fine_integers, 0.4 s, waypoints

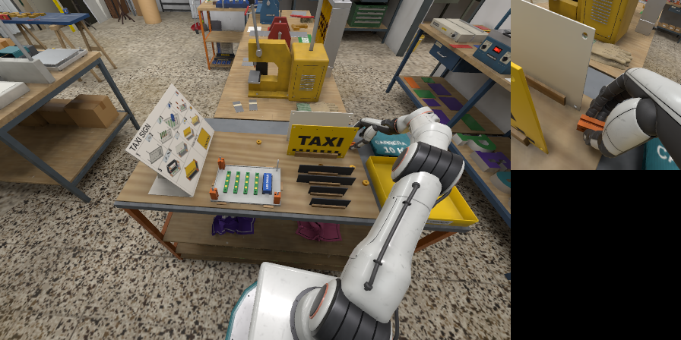R 812 -155 35, -10 36 -93, 96 29 1, 19, tips 21 47 176, 33 87 178, 9 87 178, -14 58 85, -30 57 77. Base. Head 11 51. Camera 17 170 709, 62 13 -78, 20 -98 0
81220,-15489,3451,-16711,-22662,-3361,1901,2133,4702,17610,3339,8724,17797,927,8742,17765,-1359,5750,8495,-3007,5737,7664,0,0,0,2002,8874

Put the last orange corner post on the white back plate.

81184,-15509,7488,-16708,-22651,-3327,417,2230,5796,17312,3241,8175,17597,827,8131,17571,-1456,5865,8029,-3023,5864,7271,-2,12,0,1995,8873
